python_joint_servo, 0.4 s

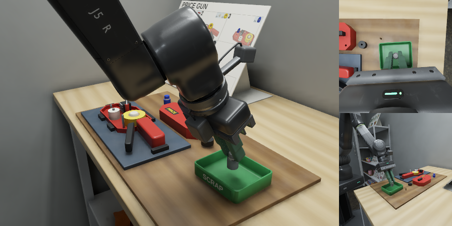R joints -10 36 107 -48 16 -111, 588 1 70, 45 -13 -88, -27 -96 0, 14. Torso joints 461. Camera 177 -204 347, 70 58 -41, 62 -78 -5
arm.servo_j([-0.171, 0.630, 1.874, -0.832, 0.281, -1.931])
arm.gripper.move(0.014)
torso.move(0.461)

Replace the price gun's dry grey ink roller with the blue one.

arm.servo_j([-0.138, 0.674, 1.913, -1.078, 0.210, -1.700])
arm.gripper.move(0.026)
